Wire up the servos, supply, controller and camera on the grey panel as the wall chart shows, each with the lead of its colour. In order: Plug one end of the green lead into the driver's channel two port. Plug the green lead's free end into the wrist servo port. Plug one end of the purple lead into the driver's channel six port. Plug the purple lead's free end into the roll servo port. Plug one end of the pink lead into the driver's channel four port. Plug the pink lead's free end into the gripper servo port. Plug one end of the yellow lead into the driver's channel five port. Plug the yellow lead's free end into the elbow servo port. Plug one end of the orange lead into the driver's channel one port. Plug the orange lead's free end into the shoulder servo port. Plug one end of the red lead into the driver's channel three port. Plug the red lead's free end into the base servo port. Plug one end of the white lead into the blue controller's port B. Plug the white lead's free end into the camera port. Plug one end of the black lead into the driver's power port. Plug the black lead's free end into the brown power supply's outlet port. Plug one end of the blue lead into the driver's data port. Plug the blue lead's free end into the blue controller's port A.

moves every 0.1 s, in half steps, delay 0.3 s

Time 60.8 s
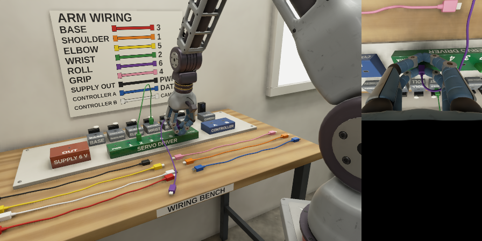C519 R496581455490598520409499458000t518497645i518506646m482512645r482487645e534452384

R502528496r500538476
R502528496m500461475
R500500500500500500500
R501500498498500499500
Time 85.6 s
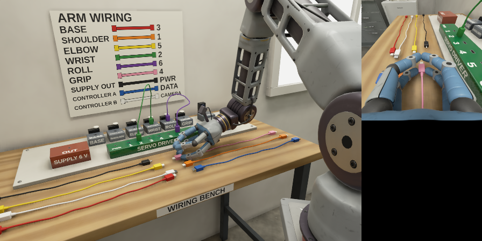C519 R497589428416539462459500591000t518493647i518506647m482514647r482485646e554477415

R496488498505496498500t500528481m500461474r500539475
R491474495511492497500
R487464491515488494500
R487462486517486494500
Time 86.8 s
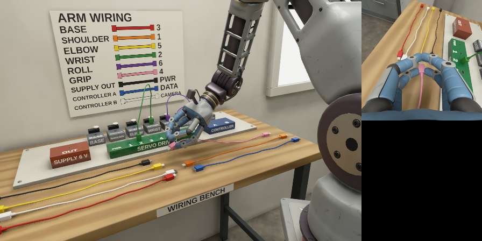C519 R492576421432560459436479574000t518495645i518505646m482512645r482487645e547459398

R491488479528478490500
R492490477528478490500
R491492479529478489500
R490492481529476489500
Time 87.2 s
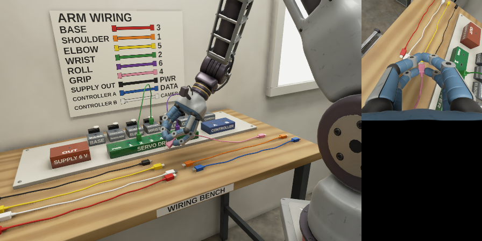C519 R489573417444574462423471557000t518495645i518505646m482512645r482487645e544451388

R493492484529476489500
R494492485529478489500
R493492487529478489500
R493494492529478489500
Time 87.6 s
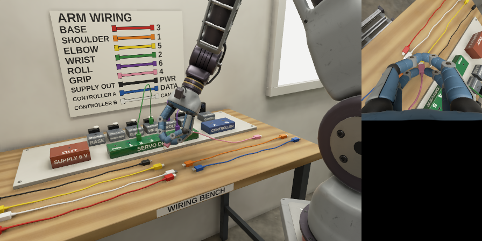C519 R488572413456585470413467537000t518495645i518505646m482512645r482487645e542445378

R495494497528476490500
R495496502528476490500
R496496507529478489500
R497496514531478490500
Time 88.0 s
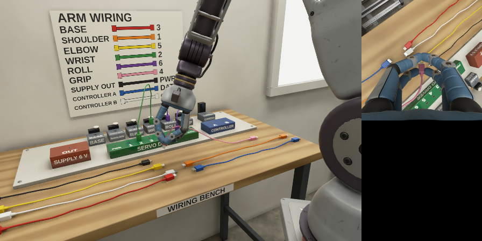C519 R487570411467593483406469515000t518495645i518505646m482512645r482487645e540441369

R498498524531478490500
R498500533529478489500
R496500541529478489500
R496500548529478489500
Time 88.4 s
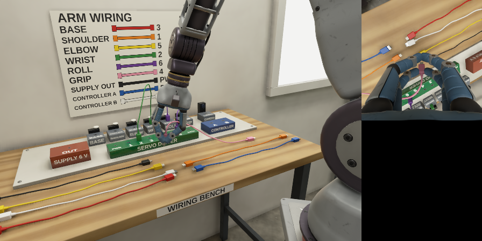C519 R486570414475597498403475493000t518495645i518505646m482512645r482487645e539439363

R493504558530478491500
R490508568528478490500
R484512578525480491500
R480516582520486493500
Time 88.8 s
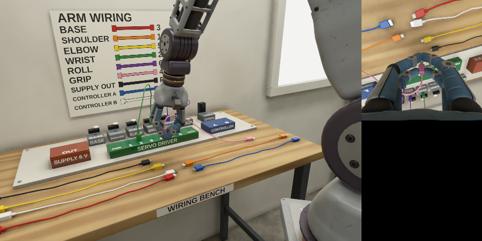C519 R486570423482597515405486473000t518495645i518505646m482512645r482487645e537439362

R481522572515490494500
R483524557509494496500
R486520538
R488514526
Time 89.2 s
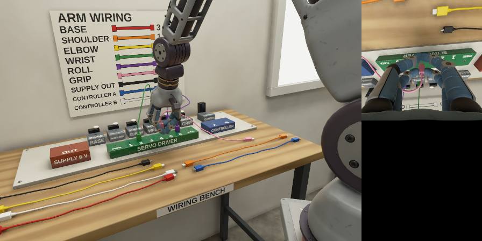C519 R482572440484595528408497460000t518495645i518505646m482512645r482487645e533443368

R496506511502500501500
hold
hold
hold
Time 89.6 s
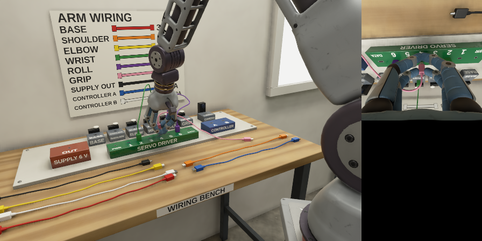C519 R480576447485594530409499458000t518495645i518505646m482512645r482487645e529448375

hold
R500502500
R498504499
R498508499499500502500
R500510500
R502512501
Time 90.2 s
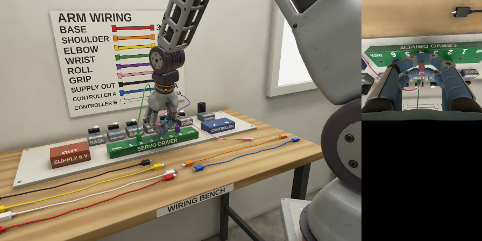C519 R480576447485594530409499458000t518495645i518505646m482512645r482487645e529449375

R500512500
R500510500
R500510500496500498500
R500508500491500495500
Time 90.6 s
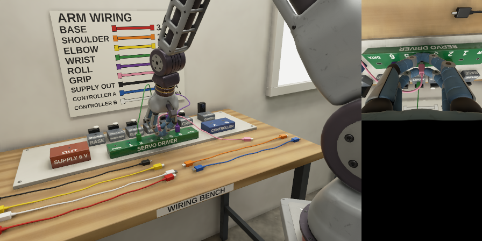C519 R480578447484594530409498458000t518495645i518505646m482512645r482487645e528449376

R500508500486500492500
R501510498482500490500
R501514498483500493500
R501516498
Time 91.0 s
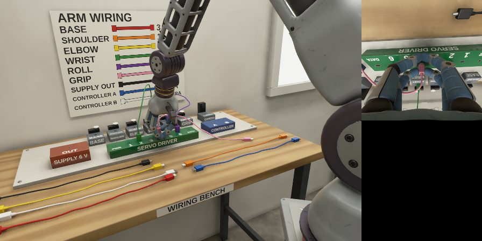C519 R480580447485595528409498458000t518495645i518505646m482512645r482487645e527450377

R501518498
R501518498
R501522498r500538476
R501526498
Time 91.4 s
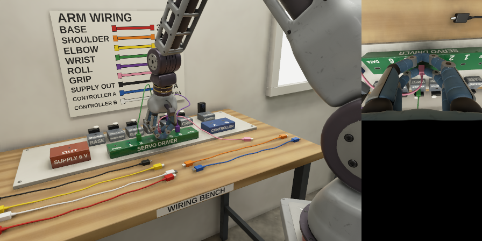C519 R480581447489598519409498458000t518495645i518505646m482512645r482487645e526453380

R501526498
R501524498
R500502500498500499500
hold
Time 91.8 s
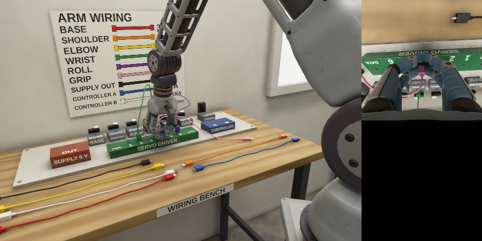C519 R480582447489597520409498458000t518495645i518505646m482512645r482487644e526453380

R500504500
hold
hold
hold
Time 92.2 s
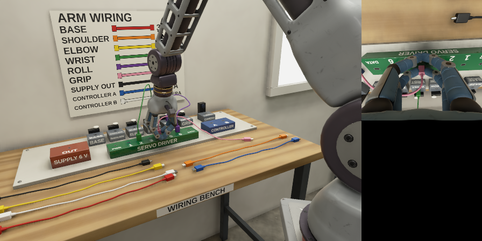C519 R480581447489597520409498458000t518495645i518505646m482512645r482487645e526453380

R500500500500500500500
hold
hold
hold
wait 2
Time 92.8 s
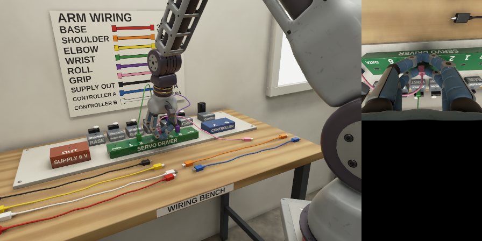C519 R480581447489597520409498458000t518495645i518505646m482512645r482487645e526452380

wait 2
Rt500527482i500461470m500462475
Rt500519488i500471480m500470483r500529484
Rt500501497i500494494m500489495r500511496
Rt500488501i500512501m500504501r500496502
Rt500487501i500514501m500506501r500494502
Rm500506501r500494502
Rm500505501
Rm500502500r500499500
R501500498
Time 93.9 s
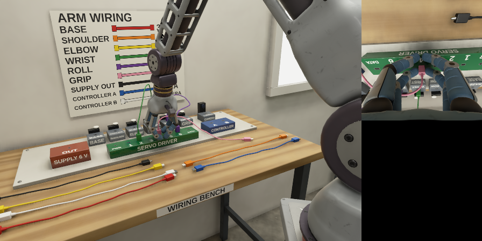C519 R480581447489597520409498458009t518486646i518511646m482515646r482484646e526452380

R506498485496500498500m500499500
R515494469
R524488452
R532480442497498496500t500499500i500502500m500501500r500499500
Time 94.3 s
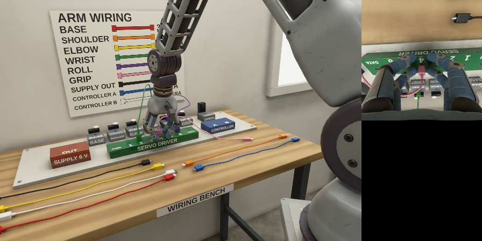C519 R480581447489597520409498458021t518481646i518518646m482519647r482481647e526453380

R538468448492492489500
R544458461486484481500t500498500m500502500r500498500
R547454478483480477500t500498500i500502500m500502500r500498500
R546458491481480476500
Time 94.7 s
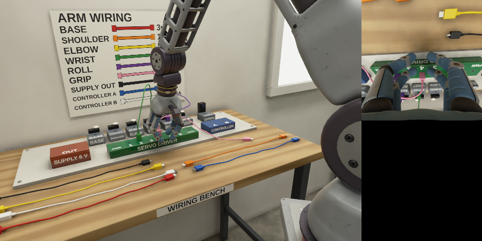C519 R484579438490598518409499458021t518481646i518519646m482519647r482481647e529448374

R546466503480480473500t500498500i500502500m500502500r500498500
R549472511480478473500
R552480517480478473500
R556484522480480473500
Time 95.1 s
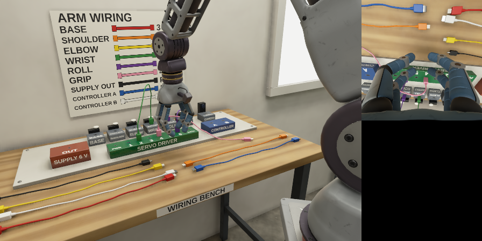C519 R494570432503600507416506447026t518479646i518521647m482521647r482479647e533444370

R556490526480480473500
R558492527480478473500t500499500i500501500m500501500r500499500
R557496529482478474500
R557496529482480474500
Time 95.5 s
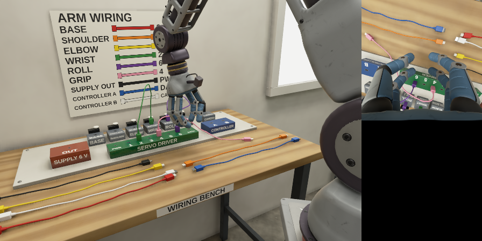C519 R506566435521598495427512433029t518478646i518522647m482522647r482478647e534446374

R558498532482480474500
R559500535482480474500
R557502534482478474500
R558506532482478474500
